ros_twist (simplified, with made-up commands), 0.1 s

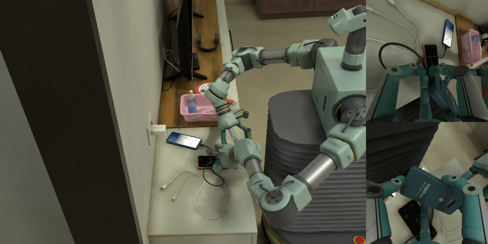R 388 -18 128, -36 58 -73, 85 52 0, 77, tips 0 -56 146, 42 16 146, -36 13 146. L 473 39 120, 40 -56 -73, 34 -64 68, 3, tips 0 12 134, 9 -5 132, -1 -7 131. Base. Camera 507 1217 1280, 6 -77 -63, -100 -2 -7

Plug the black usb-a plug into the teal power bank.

right_twist: {linear: {x: 0.000, y: 0.000, z: 0.000}, angular: {x: 0.00, y: 0.00, z: 0.00}}
right_gripper: {position: 0.062}
right_thumb: {thumb_x: 0.000, thumb_y: 0.000, thumb_z: 0.000}
right_index: {index_x: 0.000, index_y: 0.000, index_z: 0.000}
right_middle: {middle_x: 0.000, middle_y: 0.000, middle_z: 0.000}
left_twist: {linear: {x: 0.026, y: 0.013, z: -0.005}, angular: {x: 0.00, y: 0.00, z: 0.00}}
left_gripper: {position: 0.017}
left_thumb: {thumb_x: 0.000, thumb_y: 0.019, thumb_z: 0.025}
left_index: {index_x: 0.020, index_y: -0.011, index_z: 0.035}
left_middle: {middle_x: -0.020, middle_y: -0.011, middle_z: 0.036}
cmd_vel: {linear: {x: 0.000, y: 0.000}, angular: {z: 0.00}}
